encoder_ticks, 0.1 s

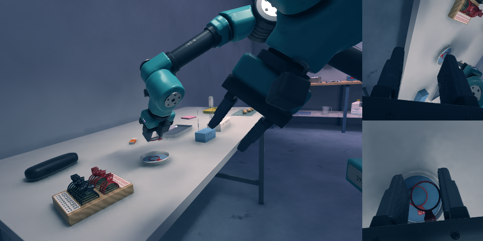R joints -13 53 72 110 -57 87, 771 -137 91, 45 -47 -76, -63 -77 11, 37. L joints -6 16 122 120 -13 132, 522 157 175, 58 -16 -80, 77 -19 61, 43. Camera 530 457 253, 23 -95 -20, -97 -22 -7
1902,2653,2863,3303,1403,3036,37,1976,2229,3441,3410,1904,3550,43

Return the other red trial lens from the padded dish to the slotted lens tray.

1912,2662,2822,3400,1312,2931,32,1943,2259,3428,3303,1883,3576,30
